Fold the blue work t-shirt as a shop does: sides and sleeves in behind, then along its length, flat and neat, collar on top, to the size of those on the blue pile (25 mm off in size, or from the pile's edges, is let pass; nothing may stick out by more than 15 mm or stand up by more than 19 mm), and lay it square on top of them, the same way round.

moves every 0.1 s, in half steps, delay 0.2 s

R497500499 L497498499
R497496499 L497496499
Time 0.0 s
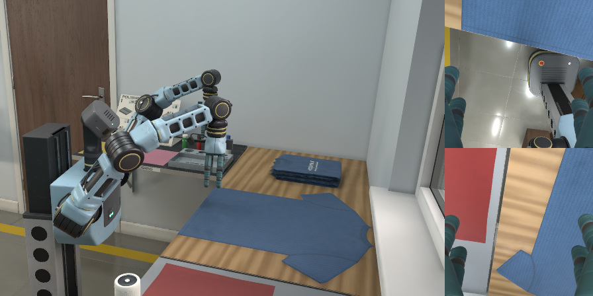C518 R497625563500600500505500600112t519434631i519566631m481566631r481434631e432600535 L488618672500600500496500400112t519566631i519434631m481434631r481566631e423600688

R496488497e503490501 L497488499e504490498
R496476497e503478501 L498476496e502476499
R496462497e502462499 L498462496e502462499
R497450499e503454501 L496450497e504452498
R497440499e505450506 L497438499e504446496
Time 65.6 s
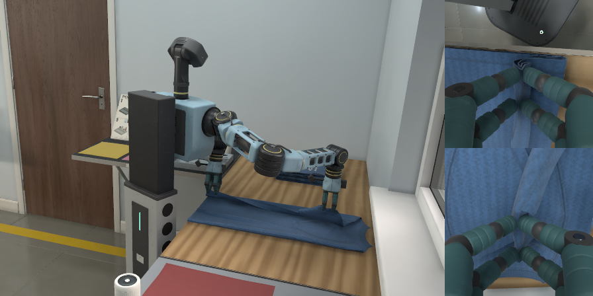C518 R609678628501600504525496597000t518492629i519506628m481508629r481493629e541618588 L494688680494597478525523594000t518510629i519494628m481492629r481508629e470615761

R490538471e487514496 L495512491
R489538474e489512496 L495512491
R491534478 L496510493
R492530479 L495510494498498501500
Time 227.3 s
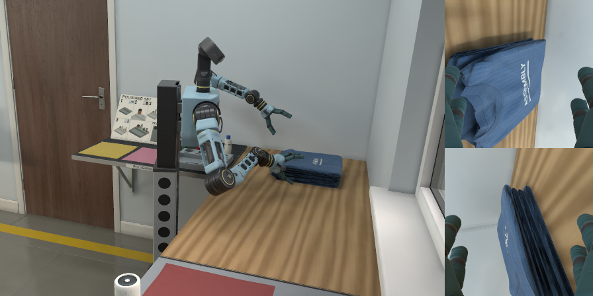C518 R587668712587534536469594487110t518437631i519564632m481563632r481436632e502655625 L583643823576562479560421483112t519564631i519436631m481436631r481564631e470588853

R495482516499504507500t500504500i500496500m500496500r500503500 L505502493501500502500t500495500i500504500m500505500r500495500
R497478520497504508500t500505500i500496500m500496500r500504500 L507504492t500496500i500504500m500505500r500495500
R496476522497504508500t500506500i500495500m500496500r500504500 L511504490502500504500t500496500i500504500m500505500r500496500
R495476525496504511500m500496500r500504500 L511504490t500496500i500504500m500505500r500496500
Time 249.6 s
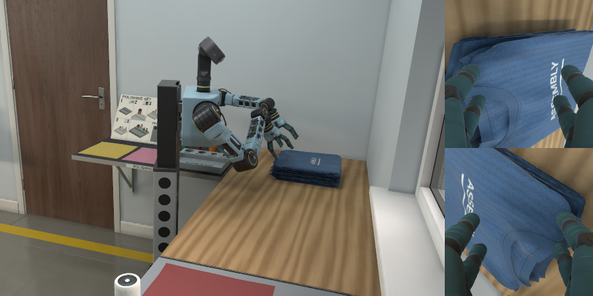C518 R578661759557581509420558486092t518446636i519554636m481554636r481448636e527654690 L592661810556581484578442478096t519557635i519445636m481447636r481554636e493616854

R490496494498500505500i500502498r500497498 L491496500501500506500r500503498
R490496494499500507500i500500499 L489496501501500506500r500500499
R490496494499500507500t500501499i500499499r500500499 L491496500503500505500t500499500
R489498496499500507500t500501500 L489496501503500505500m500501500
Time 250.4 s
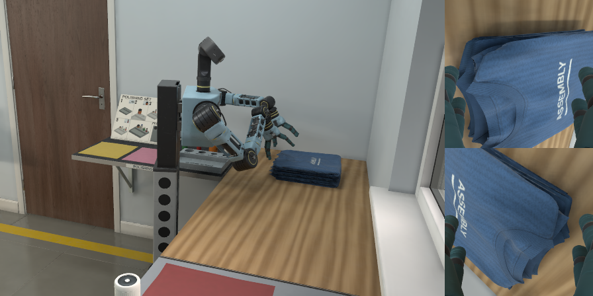C518 R575661759552585508416552485112t518433631i519567631m481567631r481433631e527654691 L589661810550585486582448477112t519566631i519434631m481434632r481566631e493616854

R490498494499500507500 L491498500503500505500
R488498495499500507500e507496501 L491498500504500507500
R491498496e512492496 L488498499
R491498496498500505500e513490495 L491498500501500506500
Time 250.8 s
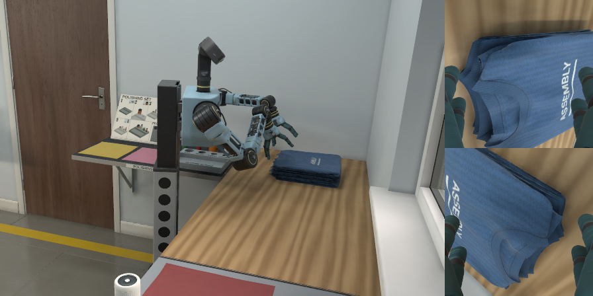C518 R574661758548587508414548485112t518434631i519566631m481566631r481434631e527654692 L588661811547587487584451476112t519566631i519434632m481434632r481566631e494616854

R491500496498500505500e513490495 L491498500501500506500
R491502496499500507500e513490495 L491500500502500508500
R491502496499500507500e512490494 L491502500
R493502495499500507500e512490494 L491502500503500505500
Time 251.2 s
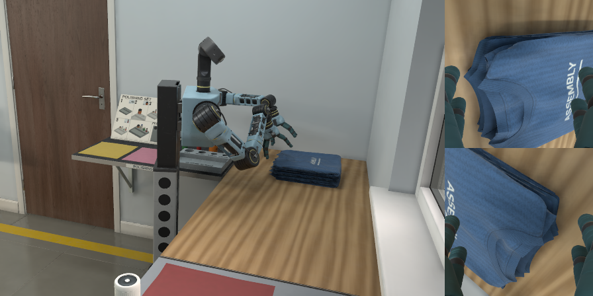C518 R572661758545589507412546485112t518434631i519566631m481566631r481434631e529653691 L586661811544589487586454476112t519566631i519434632m481434632r481566631e494616854

R491502496499500507500e511492495 L491502500503500505500
R491502496e511492495 L491502500502500508500
R491504496499500507500e511492495 L491504500502500508500
R493504495499500507500e512490494 L491504500501500506500
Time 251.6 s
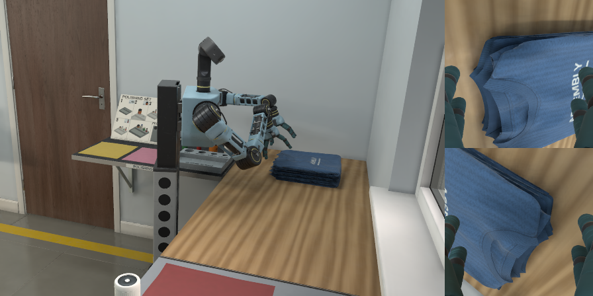C518 R571662757541591507410542485112t518434631i519566631m481566631r481434631e531651690 L585661812541591489587458475112t519566631i519434632m481434632r481566631e495617854

R493506495499500507500e512492494 L491506500503500505500
R493506495499500507500e510492493 L493506499503500505500
R493508495e510492493 L493506499503500505500
R494508496498500505500e510492493 L493508499501500506500
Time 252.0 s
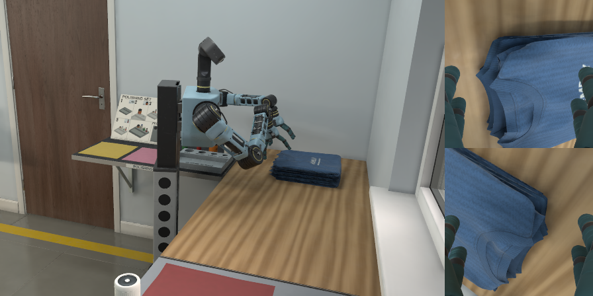C518 R570663757538592506409538484112t518434631i519566631m481566631r481434631e533650689 L584662812537592489589462475112t519566631i519434632m481434632r481566631e496617853

R492510497500500504500e510492493 L493510499
R492512497500500504500e509494491 L493512499502500504500
R493512495e508494489 L493512499
R493514495e506496490 L493514499501500502500
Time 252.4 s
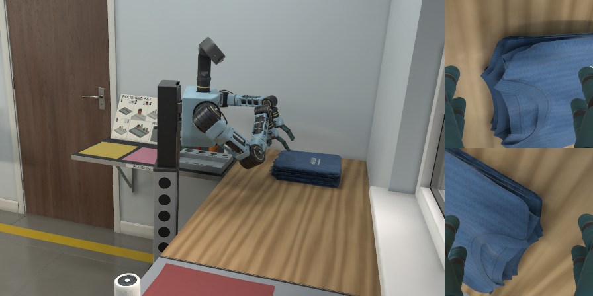C518 R569664757535594506408535484112t518434631i519566631m481566631r481434631e534649688 L583664812534593490590464475112t519566631i519434632m481434632r481566631e496618853

R494514496 L493514499
R494518496 L493516499
R494518496 L493518499
R494520496 L493518499
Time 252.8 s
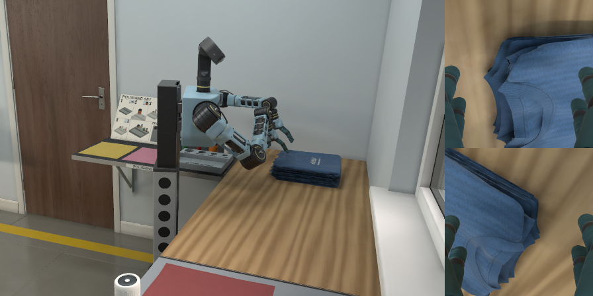C518 R568667756534594506408535484112t518434631i519566631m481566631r481434631e535648686 L582667812533594490590465475112t519566631i519434632m481434632r481566631e496618853

R494520496 L496520500
R494522496 L496522500
R496524496 L495524498
R496526497 L495526498
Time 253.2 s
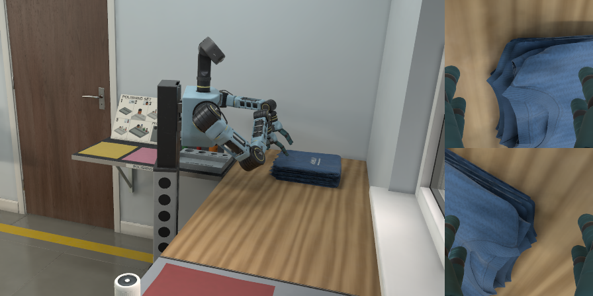C518 R567670756534594506408535484112t518434631i519566631m481566631r481434631e535650684 L581670813533594490590466475112t519566631i519434632m481434632r481566631e495618853

R496528497 L495526498
R496530497 L496528500
R496532497 L496530497
R496532497 L496532497
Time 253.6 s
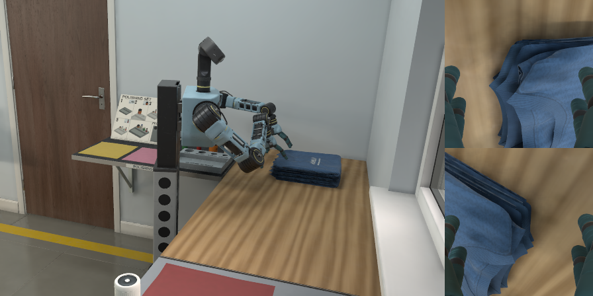C518 R567674756534594506408535484112t518434631i519566631m481566631r481434631e533651683 L581674813533594490590466475112t519566631i519434632m481434632r481566631e495619853

R496534497 L496534497
R496532497 L497532499
R496530497 L497528499
R498522496 L497522499
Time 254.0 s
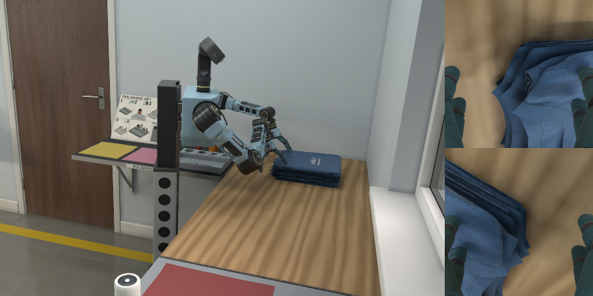C518 R567681756534594506408535484112t518434631i519566631m481566631r481434631e532653682 L581681813533594490590466475112t519566631i519434632m481434632r481566631e495620853

R498516496 L497516499
R499510498
L499504498
hold
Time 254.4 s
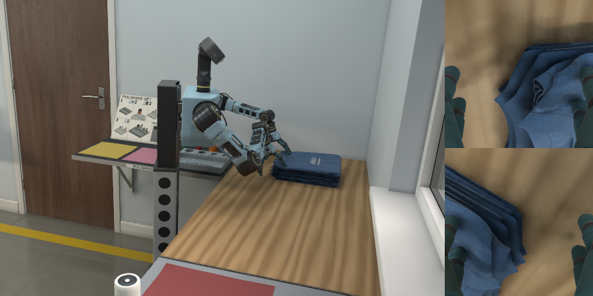C518 R567684756534594506408535484112t518434631i519566631m481566631r481434631e531654681 L580684813533594490590465475112t519566631i519434632m481434632r481566631e495622852

hold
Lt500499500
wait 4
L499500498
Rt501501501
hold
Rr500501501
hold
hold
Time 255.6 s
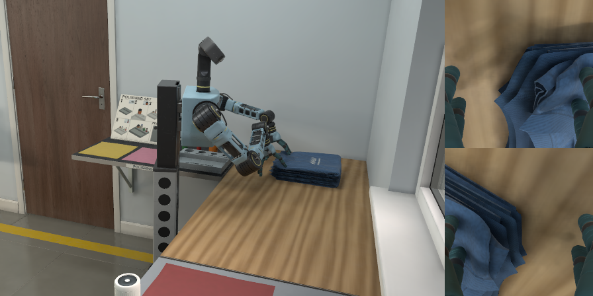C518 R567685756535594506408535484112t519434631i519566631m481566631r481434631e531654681 L581685813533594490590465475112t519566631i519434632m481434632r481566631e495622852

Lt499499500
hold
hold
Rt499501500 Lt500499501
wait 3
R496500497r500501500 L497500499
R495500498 L496500500r500500501
R493500499 L493500499
R494500501 L493500499t501499500
R492500502t501502501 L491498500
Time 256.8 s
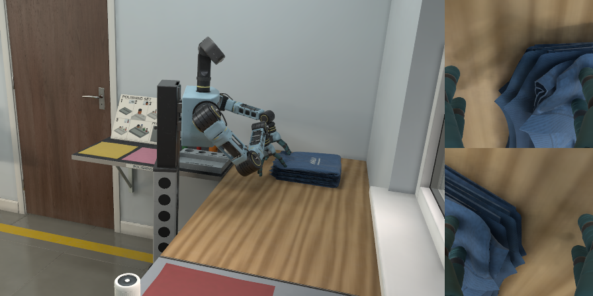C518 R567685756535594506408535484112t518434631i519566631m481566631r481434631e531654680 L580685813533594490590465475112t518566631i519434632m481434632r481566631e494622852

R491500500
R491500500 L491498500r500498500
Rr500502501
R495500498 Lr500497501
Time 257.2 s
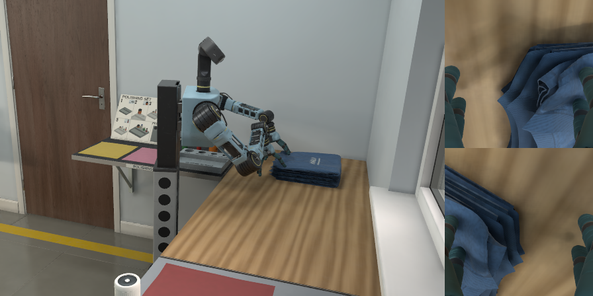C518 R566685756535594506408535484112t519433631i519566631m481566631r481433631e531654681 L579685813533594490590465475112t519566631i519434632m481434632r481568631e494621853

L496500500r500497501
Rr500503501 L497500499
R497500499t499502501
hold
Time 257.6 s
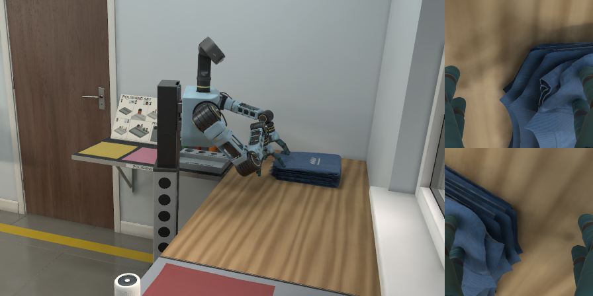C518 R565685756535594506408535484112t519434631i519566631m481566631r481433631e531655681 L579685813533594490590465475112t519566631i519434632m481434632r481567631e493620853

Rt499502500r500503501
hold
Rr500503501 Lt499499501
Lr500497500
Rr500503501
hold
hold
Rr500503501 Lr500498501
Rt500501501
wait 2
Lt500498500
Lr500499501
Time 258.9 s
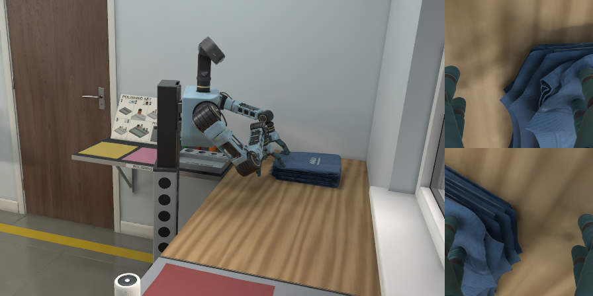C518 R565685756535594506408535484112t518434631i519566631m481566631r481434631e531655681 L579685813533594490590465475112t518566631i519434632m481434632r481566631e493620853

Lt501499500
Rr500503502
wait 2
R499494498r500504501 L497494499
R499488498 L497488499
R499480498 L497480499
R497474499 L499474498
R496470497t500499500r500501500 L499468498t499500500r500501500
